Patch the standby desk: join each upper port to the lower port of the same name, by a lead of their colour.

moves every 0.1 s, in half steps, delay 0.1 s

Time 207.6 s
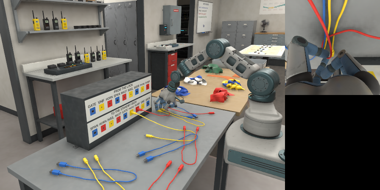C519 R529636587465590525407470477035t500475627i477500599m500529657r471500657e595536533

R500468507502476503500
R500480504501482502500
R499488503501488502500
R498494501
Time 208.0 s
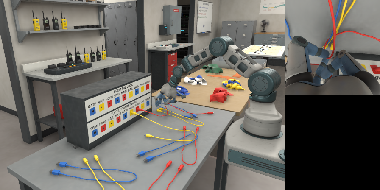C519 R529631588460589521412469464035t500475627i477500599m500529658r471500657e599533534

R501498502
hold
hold
hold
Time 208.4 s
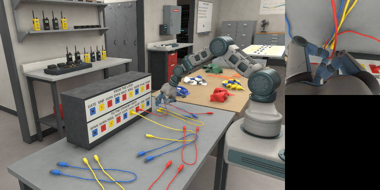C519 R529630588459589520413468462035t500475627i477500599m500529658r471500657e600533534

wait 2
R505502501
R512506504
R524512513498500501500
R531514521
R528506527
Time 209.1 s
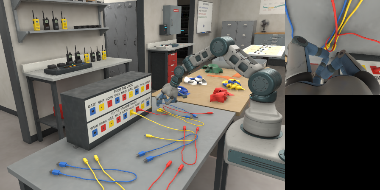C519 R531631590459589520413468463035t500475627i477500599m500529658r471500657e601533535

R519494528
R504480521
R492474514
R487478506
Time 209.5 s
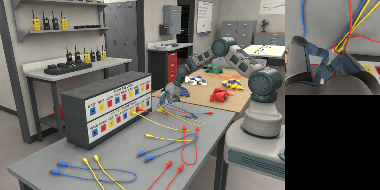C519 R536631595458589519413467463035t500475627i477500599m500529658r471500657e604534538

R491486501
hold
hold
R500500500
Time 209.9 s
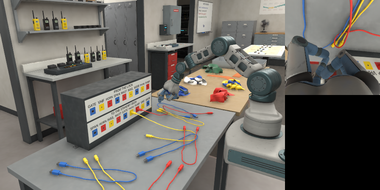C519 R534627596458589519413468463035t500475627i477500599m500529658r471500657e603533538

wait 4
R497504499500504500500
R493512500499512498500
R483524499499522498500
R478532499500528500500
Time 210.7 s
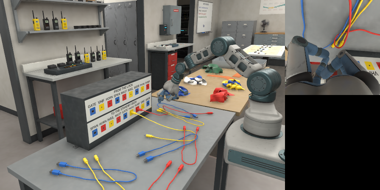C519 R533628596460589521412468466035t500475627i477500599m500529658r471500657e602533537

R480536498500528500500
R484536500500524500500e472524496
R488534500500518500500
R493528500502512499500
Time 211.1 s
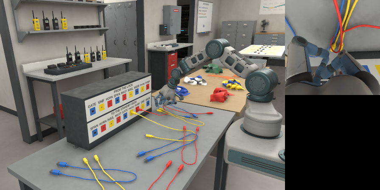C519 R529636596464589528407468484035t500475627i477500599m500529658r471500657e595537536

R495520499502506499500
R497516499
R500510500500502500500
R500506500
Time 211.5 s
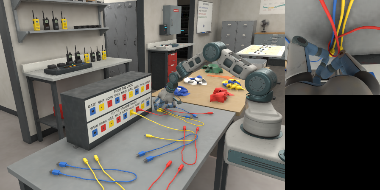C519 R528641596467589530406468490035t500475627i477500599m500529658r471500657e592540536

hold
hold
hold
R506500494
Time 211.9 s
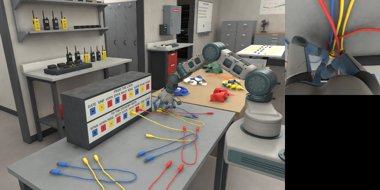C519 R528642596467589530406468490035t500475627i477500599m500529658r471500657e592540537

R514500492
R523500500
R531500516
R536500532
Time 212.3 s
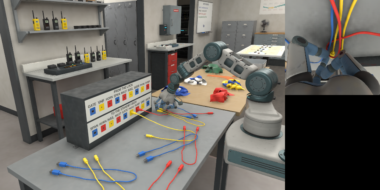C519 R531642595467589530406468490035t500475627i477500598m500529658r471500657e594539536

R534500540501498502500
R532500544
R532498544
R525482534
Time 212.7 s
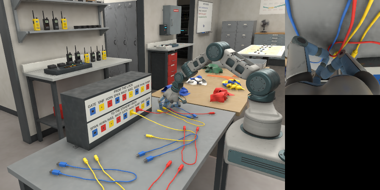C519 R538642603466589530406468489035t500475627i477500599m500529658r471500657e598540540

R513468518
R501454502
R495452489
R486460473500498500500
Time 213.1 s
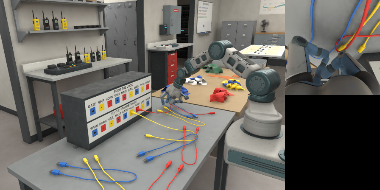C519 R541635607466589531406468489035t500475627i477500599m500529658r471500657e602538541

R479470461499494498500e500480474
R475480455499494498500e496486474
R475486455500494500500
R474492453
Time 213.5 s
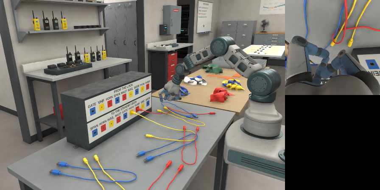C519 R537628600465589529406468487035t500475627i477500599m500529658r471500657e602533536

R474498453498496501500
R474500457498496501500
R478504464
R484504474
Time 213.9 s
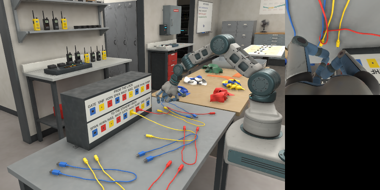C519 R532627590464589528407467484035t500475627i477500599m500529658r471500657e600530531

R489504486
R496502493
hold
hold
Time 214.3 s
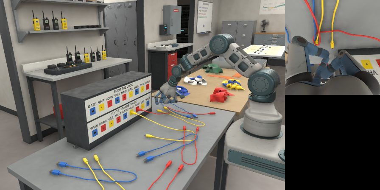C519 R529628587464589528407467484035t500475627i477500599m500529658r471500657e598530530

R500500500
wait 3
R502508499502498499500
R502518499
R503534498500498500500
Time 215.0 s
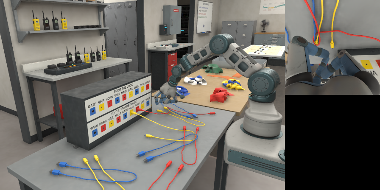C519 R529629586464589528407468483035t500475627i477500599m500529658r471500657e598530530

R505544497
R505542497
R503534498
R502526499
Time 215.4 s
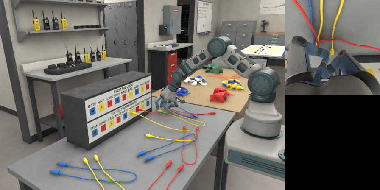C519 R530637586464589528407468482035t500475627i477500599m500529658r471500657e596533531

R502520499
R500510500502498499500
R500506500
R500504500500500500500
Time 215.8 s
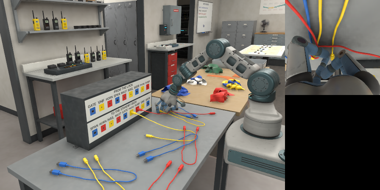C519 R531641586464589528407468482035t500475627i477500599m500529658r471500657e595535532

hold
R500500500m500499500
hold
Rm500501500r510500501
Rr517500496
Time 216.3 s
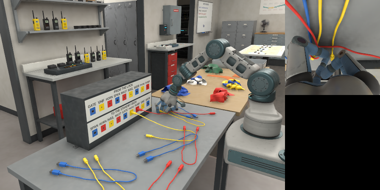C519 R530642586464589528407468482034t500475627i477500599m500529658r471500657e595536532

Rm500490501r508500498
Rm500483495r509500499
Rm500482495r519500491
Rm500479490r520500490
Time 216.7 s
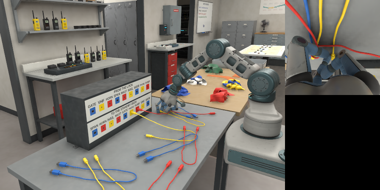C519 R530641586464589528407468482029t500475627i477500599m500524658r481500656e595535532

Rm500479488r519500489
hold
hold
Rr516500491
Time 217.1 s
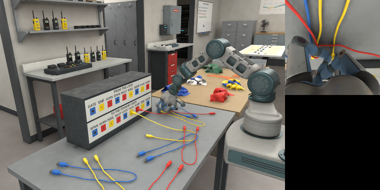C519 R530641586464589528407468482025t500475627i477500599m500519656r484500656e595535532

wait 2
R501490495e507496493
R499470491e512488488
R492434479e515466474
R487410459498498501500e521448461
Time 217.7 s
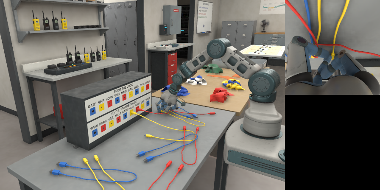C519 R530638585464589528407468482025t500475627i477500599m500519656r484500656e596534531

R480408440497496499500
R476412430499496498500
R473420421499496498500
R469428418499496498500
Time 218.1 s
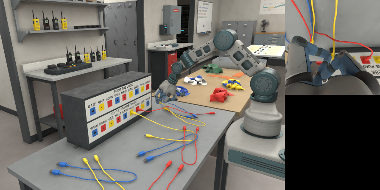C519 R527620574463589527407468480025t500475627i477500599m500519656r484500656e600523521

R463438429499496498500
R458450443499496498500
R462470469
R471490492
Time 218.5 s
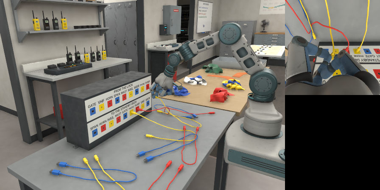C519 R519606559463589525408468477025t500475627i477500599m500519656r484500656e601516513

R485500502
R494500501
R500500500
hold
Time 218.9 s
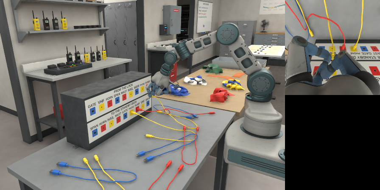C519 R515605558463590525408469477025t500475627i477500599m500519656r484500656e598517513

hold
hold
hold
R499512503500498500500
R499526503
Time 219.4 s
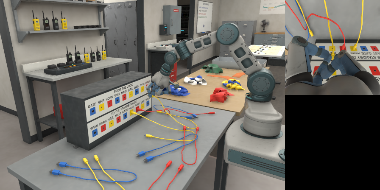C519 R515605558463590525408469477025t500475627i477500599m500519656r484500656e598517513

R496550505500496500500
R495566508501494502500e482532516
R494568509501494502500
R494556509499496503500
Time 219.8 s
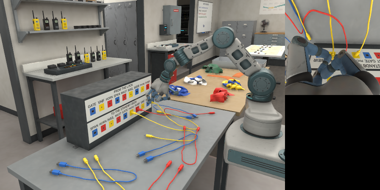C519 R514617559462589524409469474025t500475627i477500599m500519656r484500656e595521515

R486538511500496500500
R482522513500498500500
R481510514
R481502511
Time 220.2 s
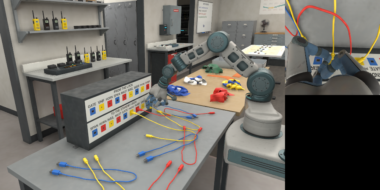C519 R511624561462589523409468472025t500475627i477500599m500519656r484500656e590526518

R483498510
R486500508
R494500506
hold
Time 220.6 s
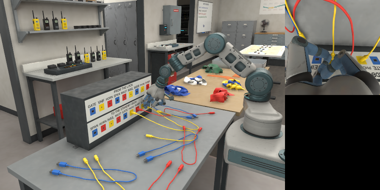C519 R508624563462589523409468472025t500475627i477500599m500519656r484500655e587528520

hold
hold
R493500504
R490500506
R486500508
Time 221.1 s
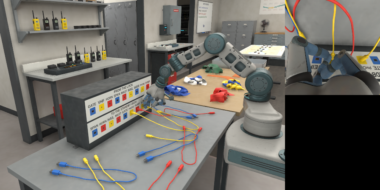C519 R508624564461589523409468472024t500475627i477500599m500519656r484500655e587528520

R488500507
R486498508
R485500509
R486500508
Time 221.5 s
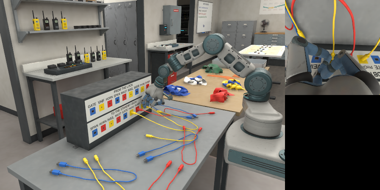C519 R506624565462590523409468472024t500475627i477500599m500519656r485500655e586529521

hold
hold
R495500503
R500500500
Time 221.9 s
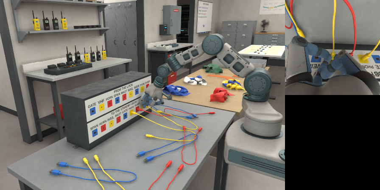C519 R506624565462590523409468472024t500475627i477500599m500519656r485500655e585529521

R503500498
R505500497
R505500497
hold
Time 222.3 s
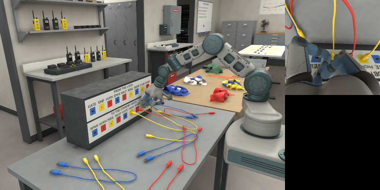C519 R506624565461589523410468472025t500475627i477500599m500519656r484500655e586528521

hold
Rm500511499r490500499
Rm500510498
Rm500510498r490500499
Rm500509500r488500500
Rm500503502r494500502
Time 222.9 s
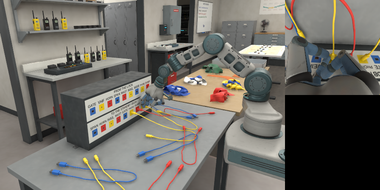C519 R507624564461589523409468472033t500475627i477500599m500527654r476500654e586528521

Rm500500503r497500503
Rm500498503r501500502
Rr502500501
Rm500498501r501500501
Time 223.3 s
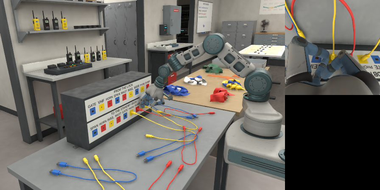C519 R507624564461589523409468472036t500475627i477500599m500530657r470500657e586528521

Rm500499500
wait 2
R509490492500502500500
R524480481500506500500
R543472462501518502500
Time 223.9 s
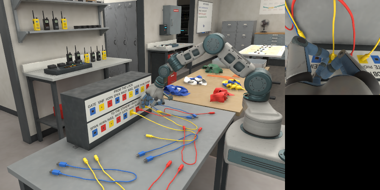C519 R507623564462589523409468473034t500475627i477500599m500528657r471500658e587527520

R558476446501532502500
R565484437503540501500
R563494438503544501500e532478441
R561500439503544501500
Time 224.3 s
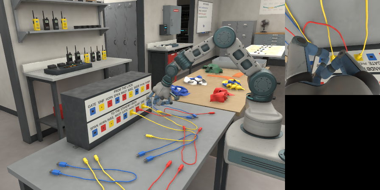C519 R519619554466588532406467491034t500475627i477500598m500528657r471500658e595519510

R561504442503546501500
R558508441503546501500
R556510442502546499500
R556510442502546499500
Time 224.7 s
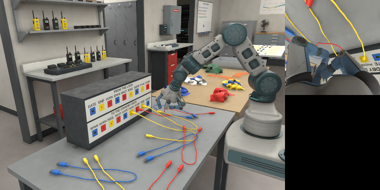C519 R532619541477587543409465522034t500475627i477500598m500528657r471500658e599516499

R556514442503546501500
R554518443503546501500
R554520446502544499500e479500473
R549524454501540497500e471502480
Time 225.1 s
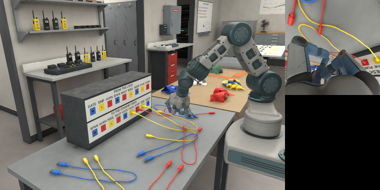C519 R545622529492586550422463550034t500475627i477500598m500528657r471500658e599516491

R540526462501534497500e473504483
R528526473502522499500e473508486
R515524486502512499500e476508491
R504514495
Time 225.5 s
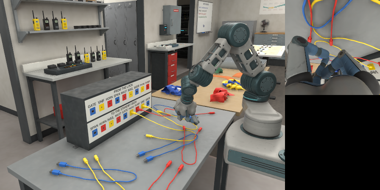C519 R554627521505586552436463567034t500475627i477500599m500528657r471500658e594516487

hold
hold
R500500500
hold
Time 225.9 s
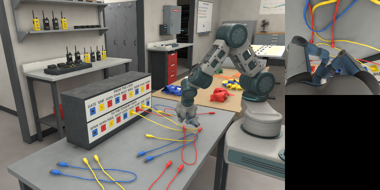C519 R555629521506585552437463569034t500475627i477500599m500528657r471500658e592517487

hold
hold
R499506498
R499514498
R498526497
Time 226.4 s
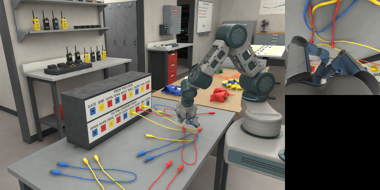C519 R555630520506585552437463569034t500475627i477500599m500528657r471500658e592517487

R499536494
R499540494497498499500
R500536496
R501528497
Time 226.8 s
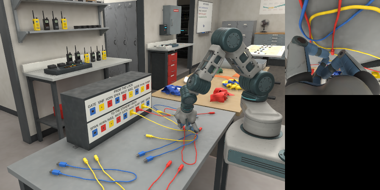C519 R554637519506586551437464568034t500475627i477500599m500528657r471500658e587521485

R500522500
R499514503
R500508504
R500504504
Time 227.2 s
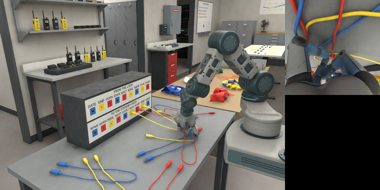C519 R554641519506586551436464568034t500475627i477500599m500528657r471500658e584524485

R500502504
hold
hold
hold
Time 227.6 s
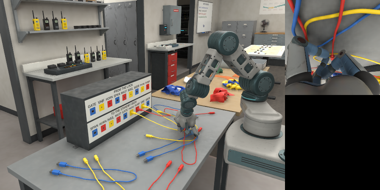C519 R554642520506586551436464568034t500475627i477500599m500528657r471500658e584524485

hold
Rm500490501r510500501
Rm500483495r517500495
Rm500482494r518500494
Rm500478489r522500489
R499504498500500500500m500479488r521500488
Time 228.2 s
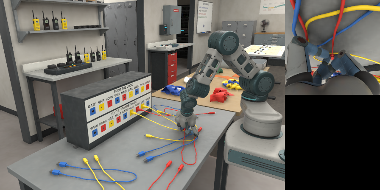C519 R554641520506586551437464568025t500475627i477500599m500519656r480500657e584524485

Rm500479488r521500488
hold
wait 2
R498488497500498500500
R491468496500494500500
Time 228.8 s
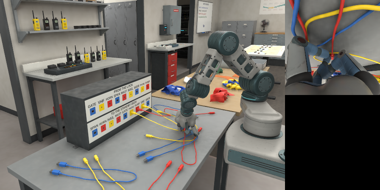C519 R554641520506586551437463568023t500475627i477500599m500518656r482500656e583524485

R470446493500484500500
R448434487498474501500
R431438483500468500500
R427448484500466500500
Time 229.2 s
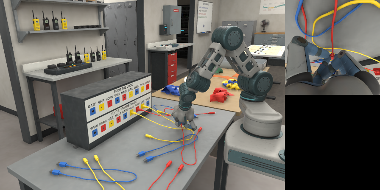C519 R548631518500586551429463561023t500475627i477500599m500518656r482500656e588518486

R422456484500464500500
R422460484500462500500
R421464482500462500500
R420466481501462502500
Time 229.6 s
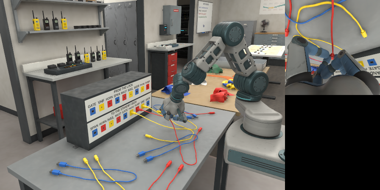C519 R531621515486586549416464540023t500475627i477500599m500518656r482500656e588515487

R420470484501462502500
R421470485500462500500
R419472486500462500500e488508507
R417472487501462502500e484508508
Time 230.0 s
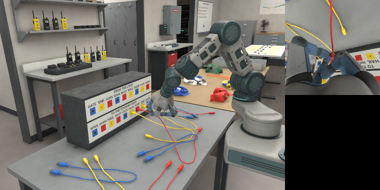C519 R513614511473586543408464514023t500475627i477500599m500518656r482500656e585514488

R418472492501462502500e478506511
R414474494498464501500
R419480498498468501500
R428486502501474502500
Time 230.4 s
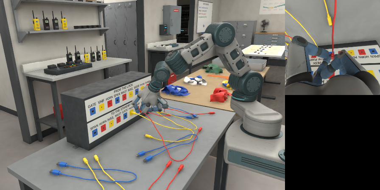C519 R495608509463586534407464489023t500475627i477500599m500518656r482500656e580516490

R448494504501482502500
R469500507
R485500507
R495500503498498501500
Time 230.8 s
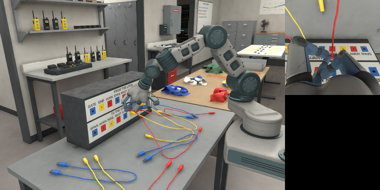C519 R483607509458586529410464476023t500475627i477500599m500518656r482500656e574518492

hold
hold
hold
hold
